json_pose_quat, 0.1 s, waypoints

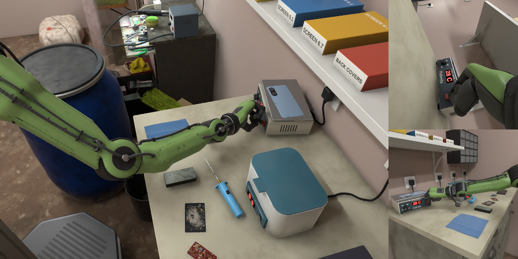R 584 -611 45, 51 -64 -58, 85 26 45, 0, tips 21 44 80, 18 42 123, 6 44 75, -10 40 66. Camera -139 -774 728, 61 35 -71, 50 -87 0
{"arm": {"position": [0.584, -0.611, 0.045], "rotation": [0.455, 0.603, 0.652, -0.072], "gripper": 0.000, "thumb": [0.021, 0.044, 0.080], "index": [0.018, 0.042, 0.123], "middle": [0.006, 0.044, 0.075], "ring": [-0.010, 0.040, 0.066]}}

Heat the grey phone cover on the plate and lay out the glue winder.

{"arm": {"position": [0.577, -0.605, 0.043], "rotation": [0.453, 0.600, 0.655, -0.073], "index": [0.017, 0.048, 0.125], "middle": [0.006, 0.044, 0.074]}}
